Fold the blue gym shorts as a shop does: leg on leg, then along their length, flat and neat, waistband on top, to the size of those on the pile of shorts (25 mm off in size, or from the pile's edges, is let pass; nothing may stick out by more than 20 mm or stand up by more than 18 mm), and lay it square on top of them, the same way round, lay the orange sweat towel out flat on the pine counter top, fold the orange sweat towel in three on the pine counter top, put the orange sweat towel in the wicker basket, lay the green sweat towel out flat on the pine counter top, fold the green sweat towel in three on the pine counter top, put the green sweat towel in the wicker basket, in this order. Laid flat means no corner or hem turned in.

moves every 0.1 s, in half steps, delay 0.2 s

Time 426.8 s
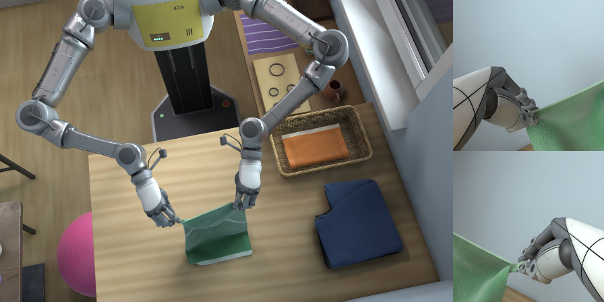C568 R441795313539583460521450416000t518547633i526559636m506553633r489551631e335770390 L491796322478583449491550586000t517458635i526445636m506445637r489449632e565747428

R490556561509498504500t501513495 L488556562512502498500t502480493
R490558559508496507500t501513495 L488558560510502498500t502480493e503520505
R490558559508496507500t501513495 L488558560510502498500t502480493e503524505
R490558559509498506500t501513495 L488556560510504498500t502480493e503522505
R490558559511498506500t501513495 L490558559512504498500t502480493
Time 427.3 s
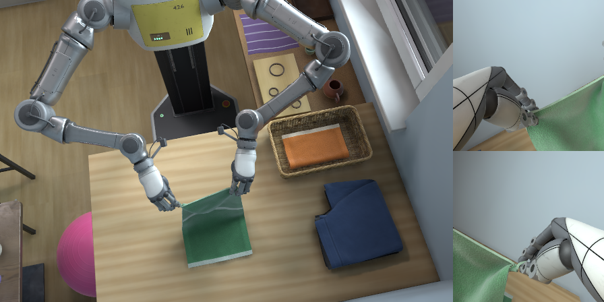C568 R438813330535588467526458413000t518547633i526559636m506553633r489551631e329777396 L488813340478588458494542591000t517458635i526445636m506445637r489449632e568754432

R491552557509498506500t501513495 L489552557512502498500t502480493
R491556557510498508500t501513495 L489556557511502496500t502480493
R491556555510498508500t501513495e496518511 L489556557511502496500t502480493e498522500
R491556555510498508500t501513495e496516511 L489554555512502498500t502480493e497518496
R491556553510498508500t501513495e498520511 L489554553514502497500t502480493
